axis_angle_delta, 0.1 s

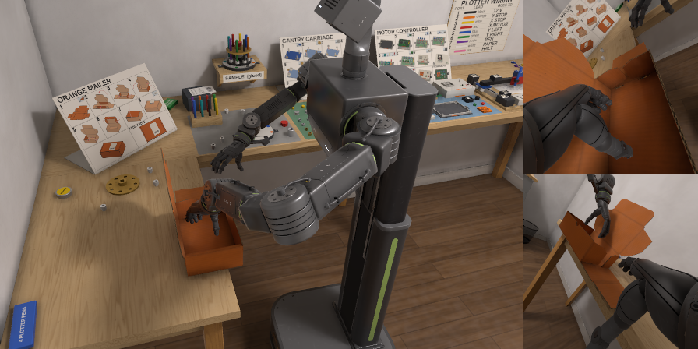R 349 -253 896, 27 35 -90, 66 61 44, 81, tips 13 -31 89, 18 110 90, 3 111 91, -11 111 87, -26 105 70. L 463 44 938, -1 1 -100, -50 87 2, 72, tips 13 3 104, 18 -82 106, 3 -81 105, -10 -82 102, -24 -82 89. Base. Camera 522 986 1769, -19 -80 -57, -98 22 1

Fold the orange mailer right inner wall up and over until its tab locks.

right position: -1.8 -2.4 -2.5; rotation: -0.81 0.42 0.40 11.5; thumb: 0.0 -0.1 -0.1; index: 0.1 0.0 -0.1; middle: 0.0 0.0 0.0; ring: 0.0 0.1 0.1; little: 0.0 0.1 -0.1
left position: 0.3 -0.1 -2.2; rotation: 0.01 -0.04 1.00 10.0; gripper: 7.2; thumb: 0.0 0.0 0.0; index: 0.0 0.0 0.0; middle: 0.0 0.0 0.0; ring: 0.0 0.1 0.0; little: 0.0 0.0 0.0
base: 0.0 0.0 0.0
